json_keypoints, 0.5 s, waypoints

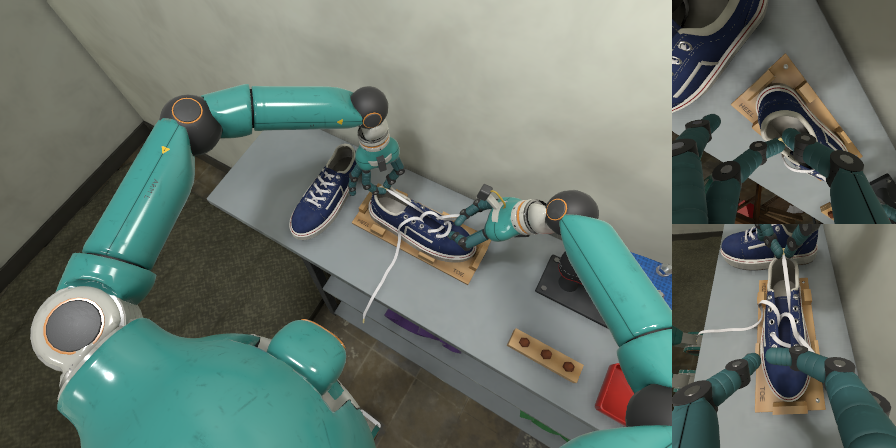R 537 -93 924, 0 61 -79, 100 0 0, 30, tips 0 -32 145, 12 -8 133, -12 37 146. L 548 97 905, -2 -15 -99, 73 -68 9, 29, tips 0 7 144, 12 -72 147, -12 -6 145. Base. Camera 144 -131 1693, 31 31 -90, 54 -84 -10
{"right": {"points": [537.5, -166.0, 1019.3, 512.4, -92.6, 924.4, 562.4, -92.7, 924.3], "thumb": [0.0, -32.5, 145.3], "index": [11.5, -8.2, 133.3], "middle": [-11.5, 37.4, 146.5]}, "left": {"points": [550.9, 115.6, 1023.3, 566.2, 80.9, 906.9, 530.8, 114.0, 902.6], "thumb": [0.0, 6.8, 144.5], "index": [11.5, -72.0, 146.6], "middle": [-11.5, -6.1, 145.3]}, "base": [0.0, 0.0, 0.000]}

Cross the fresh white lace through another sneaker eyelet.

{"right": {"points": [537.6, -176.2, 1021.9, 512.5, -102.8, 927.0, 562.4, -102.9, 926.9], "thumb": [0.0, -32.9, 145.4], "index": [11.5, -8.4, 133.2], "middle": [-11.5, 38.0, 146.5]}, "left": {"points": [544.6, 128.7, 1050.3, 559.4, 100.4, 932.3, 525.3, 131.7, 929.6], "thumb": [0.0, 5.2, 143.7], "index": [11.5, -72.0, 147.1], "middle": [-11.5, -4.3, 144.5]}}
